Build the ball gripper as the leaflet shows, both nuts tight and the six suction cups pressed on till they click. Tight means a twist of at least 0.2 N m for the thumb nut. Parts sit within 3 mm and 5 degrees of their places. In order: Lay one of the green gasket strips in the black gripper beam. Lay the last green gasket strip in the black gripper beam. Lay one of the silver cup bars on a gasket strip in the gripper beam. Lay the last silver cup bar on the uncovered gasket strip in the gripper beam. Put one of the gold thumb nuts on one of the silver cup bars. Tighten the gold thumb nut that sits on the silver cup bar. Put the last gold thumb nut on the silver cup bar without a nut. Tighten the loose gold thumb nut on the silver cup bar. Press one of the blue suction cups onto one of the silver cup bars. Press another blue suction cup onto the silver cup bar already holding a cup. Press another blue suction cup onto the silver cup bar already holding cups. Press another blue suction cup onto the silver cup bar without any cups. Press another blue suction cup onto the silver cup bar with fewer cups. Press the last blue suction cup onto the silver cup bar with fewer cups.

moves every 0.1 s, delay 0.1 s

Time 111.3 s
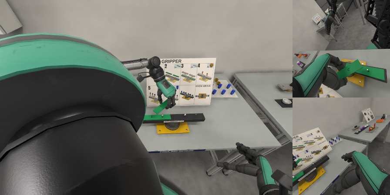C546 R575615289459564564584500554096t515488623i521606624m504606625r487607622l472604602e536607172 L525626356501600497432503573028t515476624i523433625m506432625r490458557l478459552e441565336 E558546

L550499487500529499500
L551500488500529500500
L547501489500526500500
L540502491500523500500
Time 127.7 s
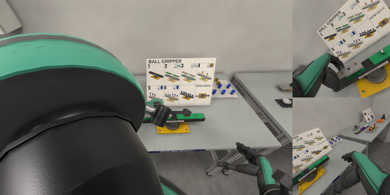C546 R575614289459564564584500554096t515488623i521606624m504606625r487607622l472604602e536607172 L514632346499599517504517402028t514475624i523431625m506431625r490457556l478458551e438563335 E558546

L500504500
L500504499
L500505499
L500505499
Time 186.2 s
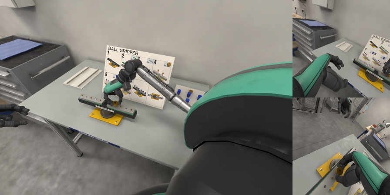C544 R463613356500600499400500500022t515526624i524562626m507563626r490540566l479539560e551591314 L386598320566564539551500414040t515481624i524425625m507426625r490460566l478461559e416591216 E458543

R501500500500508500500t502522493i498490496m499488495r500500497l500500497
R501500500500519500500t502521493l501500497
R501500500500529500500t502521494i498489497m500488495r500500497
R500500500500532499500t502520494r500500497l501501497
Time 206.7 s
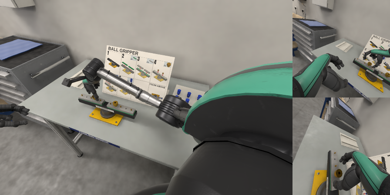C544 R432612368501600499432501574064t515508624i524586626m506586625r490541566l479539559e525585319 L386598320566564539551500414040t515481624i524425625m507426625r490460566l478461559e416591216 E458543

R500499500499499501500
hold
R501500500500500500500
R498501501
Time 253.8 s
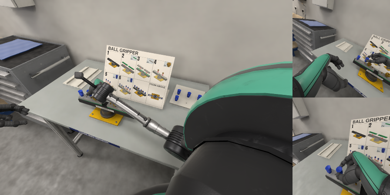C544 R429607370428567517516493598006t516532624i516562625m506545562r490543556l478542550e531601297 L386597320566564539551500414040t515481624i524425625m507426625r490460566l478461559e416591216 E458543

R500503499t504518494
R500505497
R500507497
R501506498
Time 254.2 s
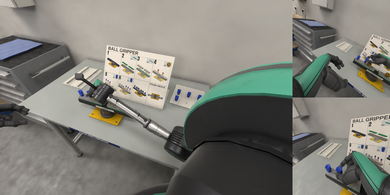C544 R429608369428567517516493598006t517532624i516562625m506545562r490543556l478542550e531602297 L386597320566564539551500414040t515481624i524425625m507426625r490460566l478461559e416591216 E458543

R501505499
hold
hold
hold
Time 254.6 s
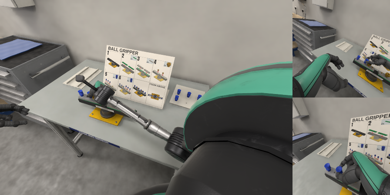C544 R429610369428567517516493598006t517533624i517562625m506545562r490543556l478542550e532602296 L386597320566565539551500414040t515481624i524425625m507426625r490460566l478461559e416591216 E458543

R499503499
R499505499
R499507499
R500509499
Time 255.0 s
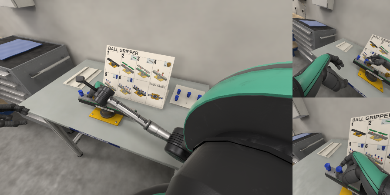C544 R429610369428567517516493598006t517533624i517562625m506545562r490543556l478542550e532602296 L386597320566564539551500414040t515481624i524425625m507426625r490460566l478461559e416591216 E458543

R500510499
R500511500t500517494
R499509500
hold
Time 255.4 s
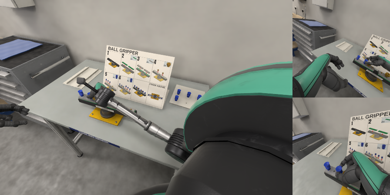C544 R429612369427567517516493598006t518533624i517563625m506545562r490543556l478542550e532603296 L386597320566565539551500414040t515481624i524425625m507426625r490460566l478461559e416591216 E458543

R499503500
R499500500
hold
hold
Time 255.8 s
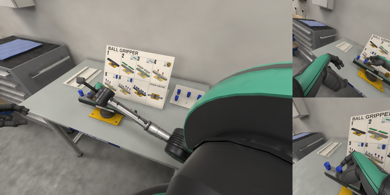C544 R429612369428567517516493598006t517533624i517563625m506545562r490543556l478542550e532602295 L386597320566564539551500414040t515481624i524425625m507426625r490460566l478461559e416591216 E458543

hold
R500499500
R500498500
hold
hold
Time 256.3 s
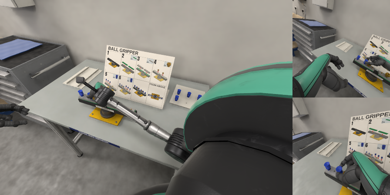C544 R429611369428567517516493598006t517533624i516563625m506545562r490543556l478542550e532602295 L386597320566564539551500414040t515481624i524425625m507426625r490460566l478461559e416591216 E458543

hold
hold
R500498500
hold
R500497500
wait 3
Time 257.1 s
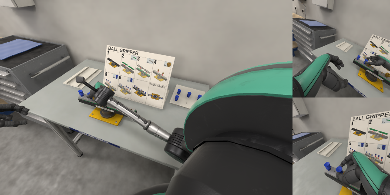C544 R429611369428568517516493598006t516533624i516563625m506545562r490543556l478542550e532602295 L386597320566564539551500414040t515481624i524425625m507426625r490460566l478461559e416591216 E458543

R500499499t501509498i501491498
Rt501500500i500499500
Rt500499500i500501500
Rt500499500i500501500
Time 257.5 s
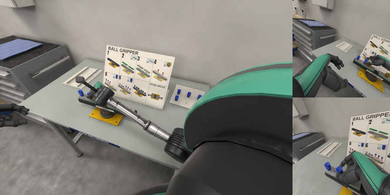C544 R429611369428567517516493598007t515532624i516563626m506545562r490543556l478542550e532602295 L386597320566564539551500414040t515481624i524425625m507426625r490460566l478461559e416591216 E458543

Rt500498500i500502500
Rt500498500i500502500
Rt500493500i500506500m500499504r500498503l501498502
Ri500505500m500498507r500497504l500498505
Ri500503500m500498508r500498506l500499504
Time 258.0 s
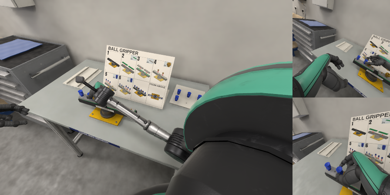C544 R429611369428567517516493598013t515528625i516567626m506545563r490542557l478541551e532602296 L386597320566564539551500414040t515481624i524425625m507426625r490460566l478461559e416591216 E458543

Ri499500500m500499507l500499506
Rr500500502
R501501500r500500502l501499504
Rm500501502r500500502
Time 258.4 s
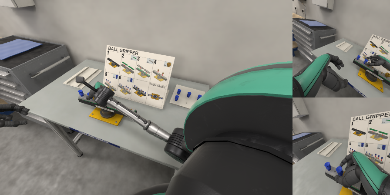C544 R429611369428567517516493598018t515524624i515570626m506543572r490540562l478539558e532602295 L386597320566564539551500414040t515481624i524425625m507426625r490460566l478461559e416591216 E458543

Rr500500502
R500500500r500500502
hold
hold
R500487500
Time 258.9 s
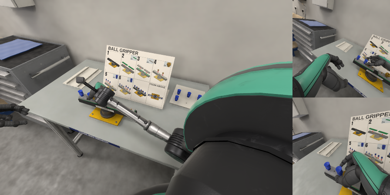C544 R429611369428567517516493598018t515524624i515570626m506544574r490540565l479539560e532602295 L386597320566564539551500414040t515481624i524425625m507426625r490460566l478461559e416591216 E458543

R502474500
R512462501500497500500e510495513
R526462500500493500500
R542470500500490500500
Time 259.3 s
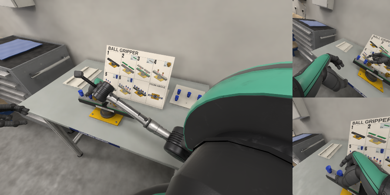C544 R430603369428567516515493599018t515524624i515570626m506544574r490540566l479539560e533602298 L386597320566564539551500414040t515481624i524425625m507426625r490460566l478461559e416591216 E458543

R554482499499489500500
R560492497499489501500
R561496496500489501500
R561499495500490501500
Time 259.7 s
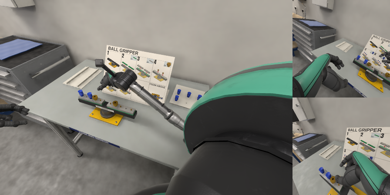C544 R449595367426567506502493600018t515524624i515570626m506544574r490540566l479539560e552599300 L386597320566564539551500414040t515481624i524425625m507426625r490460566l478461559e416591216 E458543

R561499495500491500500
R561500494499492500500
R561499495500493500500
R561499495500494501500
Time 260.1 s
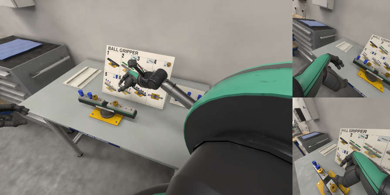C544 R473594365426567496489493599018t515524624i515570626m506544574r490540566l479539560e578592295 L386597320566564539551500414040t515481624i524425625m507426625r490460566l478461559e416591216 E458543

R561499495500494501500
R561500496
R561500497500497500500
R561500498
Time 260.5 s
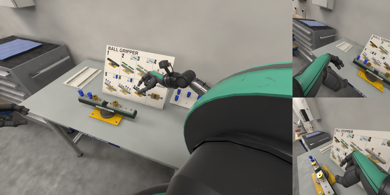C544 R494594362426566491482493598018t515524624i515570626m506544574r490540566l479539560e595582282 L386597320566564539551500414040t515481624i524425625m507426625r490460566l478461559e416591216 E458543

R561500499
R561500501500501501500
R561500502499502501500
R562500504499503501500
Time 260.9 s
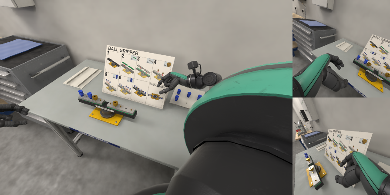C544 R520594362426566490481493598018t515524624i515570626m506544574r490540566l479539560e600578268 L386597320566564539551500414040t515481624i524425625m507426625r490460566l478461559e416591216 E458543

R561500507500504500500
R560501510500506500500
R558501512500507500500
R557504514500508501500
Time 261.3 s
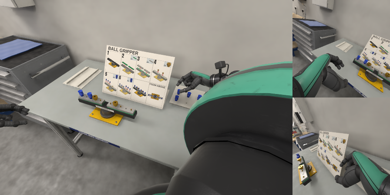C544 R544594365425566495487493599018t515524624i515570626m506544574r490540566l479539560e599579262 L386597320566564539551500414040t515481624i524425625m507426625r490460566l478461559e416591216 E458543

R556506517500509501500e501499504
R554512519499510501500e502498508
R551517521500511500500
R547525522500513500500
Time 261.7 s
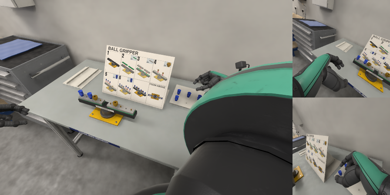C544 R567597372424565503499493600018t515524624i515570626m506544574r490540566l479539560e599579263 L386597320566564539551500414040t515481624i524425625m507426625r490460566l478461559e416591216 E458543

R541531523500513500500
R533537520500513500500
R526539516500513500500
R517538511500512499500
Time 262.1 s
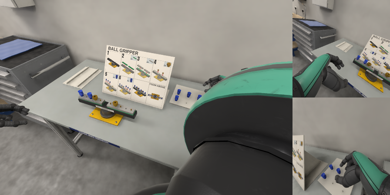C544 R584608382425564516515493599018t515524624i515570626m506544574r490540566l479539560e597582268 L386597320566564539551500414040t515481624i524425625m507426625r490460566l478461559e416591216 E458543

R511534507500510499500
R506529504500508499500
R503522502500506500500e494506500
R501513501e498502499
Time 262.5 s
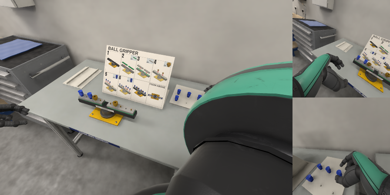C544 R590620385427564526528493596018t515524624i515570626m506544574r490540566l479539560e593587270 L386597320566565539551500414040t515481624i524425625m507426625r490460566l478461559e416591216 E458543

hold
hold
hold
hold
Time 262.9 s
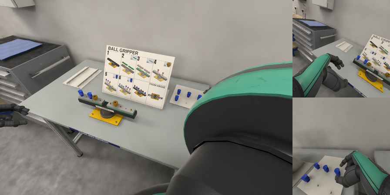C544 R590625386428564529532493595018t515524624i515570626m506544574r490540566l479539560e592587270 L386597320566564539551500414040t515481624i524425625m507426625r490460566l478461559e416591216 E458543

hold
R496506507
R492513512501500500500
R489516512
R490515507
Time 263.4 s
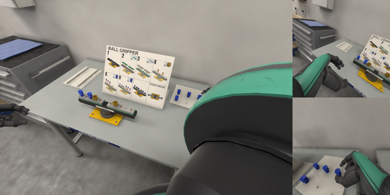C544 R589627389428564529532493595018t515524624i515570626m506544574r490540566l479539560e591588272 L386597320566564539551500414040t515481624i524425625m507426625r490460566l478461559e416591216 E458543

R494509503500500500500
hold
hold
hold
